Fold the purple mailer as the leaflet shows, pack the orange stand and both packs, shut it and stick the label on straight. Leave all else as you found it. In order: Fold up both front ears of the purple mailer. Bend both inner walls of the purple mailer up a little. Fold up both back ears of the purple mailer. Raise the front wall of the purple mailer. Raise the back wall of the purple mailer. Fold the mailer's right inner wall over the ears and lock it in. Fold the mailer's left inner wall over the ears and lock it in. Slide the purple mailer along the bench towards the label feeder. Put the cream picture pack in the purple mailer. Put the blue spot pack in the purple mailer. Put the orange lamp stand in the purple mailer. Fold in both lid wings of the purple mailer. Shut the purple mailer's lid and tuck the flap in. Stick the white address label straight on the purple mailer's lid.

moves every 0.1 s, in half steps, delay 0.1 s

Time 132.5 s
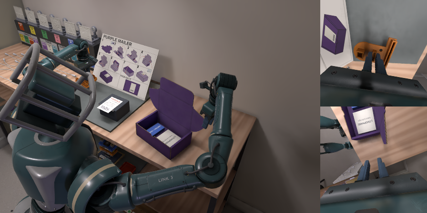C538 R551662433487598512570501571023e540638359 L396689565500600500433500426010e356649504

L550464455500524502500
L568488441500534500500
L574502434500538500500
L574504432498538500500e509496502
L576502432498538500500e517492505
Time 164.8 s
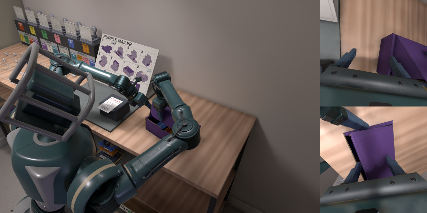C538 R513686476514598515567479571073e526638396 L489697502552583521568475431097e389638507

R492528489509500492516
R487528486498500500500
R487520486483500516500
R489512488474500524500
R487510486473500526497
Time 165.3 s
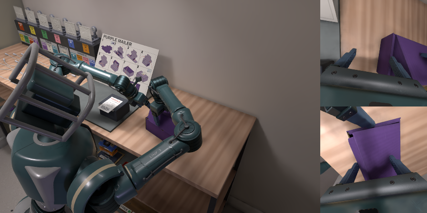C538 R510690473510599511568485572089e527640396 L489697502552583521568475431097e389638507

R485512485476500523500
R482518481481500518500
R485524485486500511500
R488528490491500508500
R493522495
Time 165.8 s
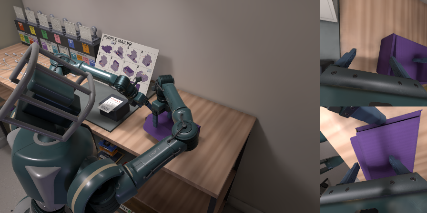C538 R507694470497600496569505572087e526644399 L489697502552583521568475431097e389638507

R495514497495498505500
hold
hold
R490494492507500493485
R485474487519500482500e514464469
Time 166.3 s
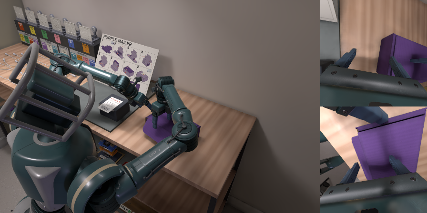C538 R507694469497600496569505572087e527643397 L489697502552583521568475431097e389638507

R487456486524500477500
R492450491522500479500
R503440504514500487500
R513428516507498494500
R521420524
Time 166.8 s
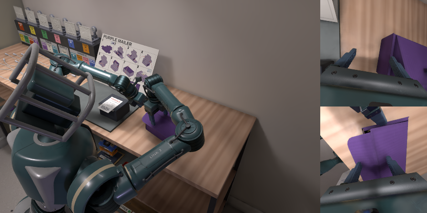C538 R505681468514598514568480571072e527632391 L489697502552583521568475431097e389638507

R521424524498500502500
R513452516
R507484507
hold
hold
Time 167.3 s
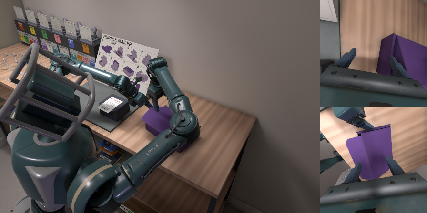C538 R508668471513598514568481571072e524628393 L489697502552583521568475431097e389638507

R486526482510502490528
R472550463518502480500
R470560455522502477500
R479560468521502482500
R496558493512500489500
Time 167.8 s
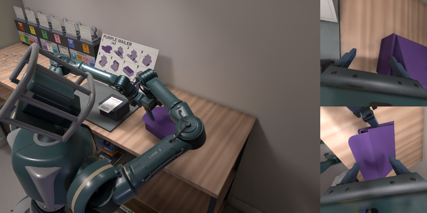C538 R503677464527593527565462566095e530629385 L489697502552583521568475431097e389638507

R515552515505500495500
R525534523502500498500
R526512525502500498500
R526502525500500500500
R526502525496500503500
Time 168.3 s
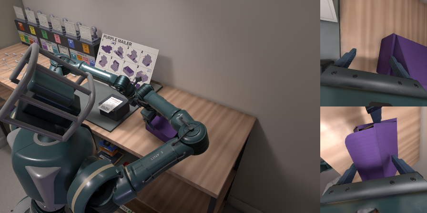C538 R507685467531590531563456564100e530633387 L489697502552583521568475431097e389638507

R526506525495500505500
R523508524493500507500
R523510524491500508500
R523512524490500510500
R523514524490500510500
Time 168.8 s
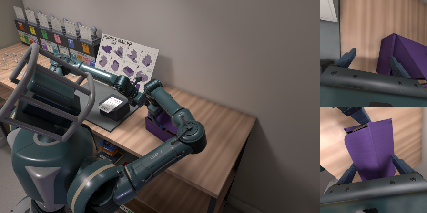C538 R513687473525593525565464567100e529636391 L489697502552583521568475431097e389638507

R521514522490500510500
R515510513
R507504507498500502500
hold
hold
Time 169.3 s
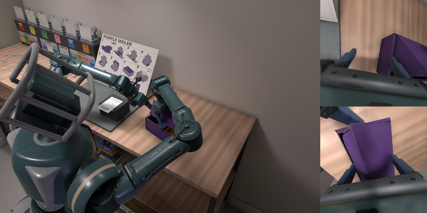C538 R516688476519596520567472569100e528638394 L489697503552583521568475431097e389638507

R505506503491500508500
R507508507481500518500
R507510507478500521500
R505510505480500520500
R503512504487500515500
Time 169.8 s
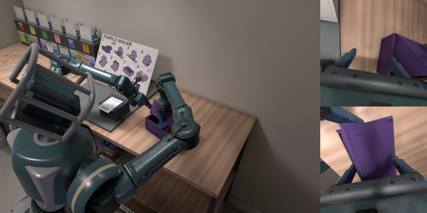C538 R516690477508599507570489571100e524641400 L489697503552583521568475431097e389638507

R500514500493500507500
R494520493
R490524490498500500500
hold
hold
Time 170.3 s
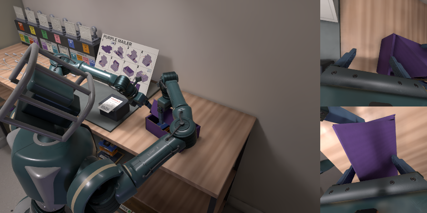C538 R516690476506600506570491571101e525641399 L489697503552583522568475432097e389638507

hold
R499516494495492505490
R503514493496482503490
R500512492498478502490
R500506492498478500500
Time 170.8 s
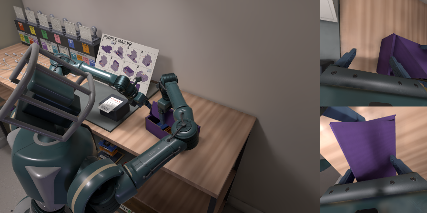C538 R517691476507599508565489575089e526641397 L489697502552583521568475431097e389638507

R500502492500476500500
R501500494500478500500
R501502496500484500500
R500502498498492500497
R500502500498496500496
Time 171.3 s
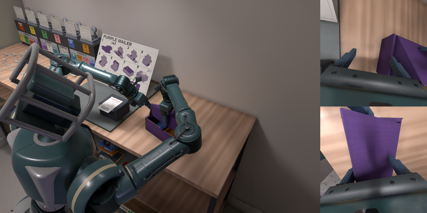C538 R518691475507599511553487584085e528642395 L489697502552583521568475431097e389638507

R498504498498498500500
hold
hold
R502502502500500500500 L502502502500500500500
hold
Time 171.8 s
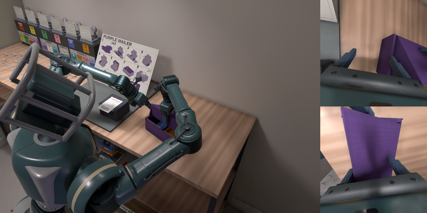C538 R518691475507599511552487584084e528642395 L489697502552583521568475431097e389638507

R500502502500500500503
hold
hold
R498502498498498500497
R495502495
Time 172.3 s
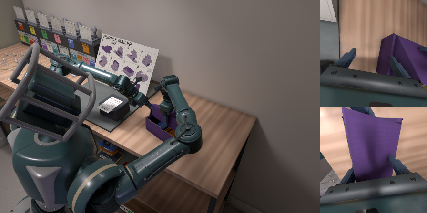C538 R518691475507599511552487584087e528641395 L489697502552583521568474431096e389638507

hold
hold
R498504498496498503500
hold
R498504500498498500500
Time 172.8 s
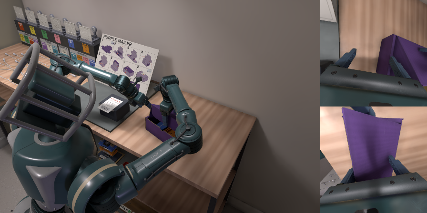C538 R518691474506599511552488584085e528641395 L489697502552583521568474431097e389638507

hold
hold
R494504501498512502500
R490506502496526503500
R489506504496532503500
R490508502496532501500
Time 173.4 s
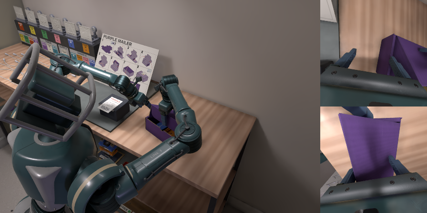C538 R516691475507599509562488578085e527641396 L489697502552583521568474431097e389638507

R489510496498520500500
R487512488498508502500
R485512485495502505500
R482510483491500506500
R485510489493500506500
